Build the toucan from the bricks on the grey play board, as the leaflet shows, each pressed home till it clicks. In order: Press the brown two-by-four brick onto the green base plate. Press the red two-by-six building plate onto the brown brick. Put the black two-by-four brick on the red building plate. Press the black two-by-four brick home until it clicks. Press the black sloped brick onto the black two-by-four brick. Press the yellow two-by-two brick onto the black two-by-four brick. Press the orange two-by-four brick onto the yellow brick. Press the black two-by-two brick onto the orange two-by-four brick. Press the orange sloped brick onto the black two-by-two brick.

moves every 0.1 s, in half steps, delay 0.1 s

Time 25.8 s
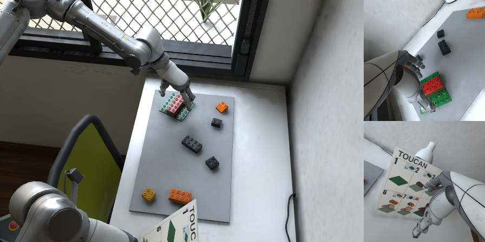C554 R470684297500600500594500467104t509490633i525612635m507613635r489613631e410642225 L496729436500600500411500546089t509505634i524391635m505408635r489456571e395641457

Lt500503499i501497499m501486499
Lm500492500
hold
L500496496500496500500t501495501i500505501m500506501
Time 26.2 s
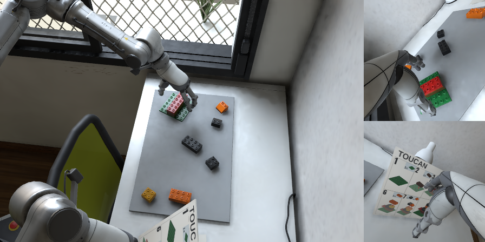C554 R470684297500600500594500467104t509490633i525612635m507613635r489613631e410642225 L496729436500600500411500546104t509509633i525388635m507388635r489456571e395641457

L503494488500486500500t501491501i500509501m500511500
L506490477500474500500t502489501i500511500m500512500
L510488463500462500500t502489500i500511500m500511500
L515486452501454498500t502490500i500510500m500510500
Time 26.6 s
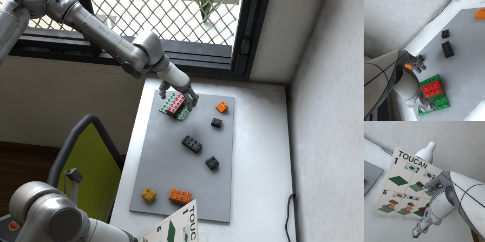C554 R470684297500600500594500467104t509490633i525612635m507613635r489613631e410642225 L497728433499600500406499534084t510499634i525399635m507399635r489456571e395641457

L520490441499444497500t502489500i500510500m500511500
L525492435499434497500t502489500i500511500m500511500
L528496429499428497500t502489500i500511500m500511500e557558486
L529500427501424498500t501491500i500505500m500505500
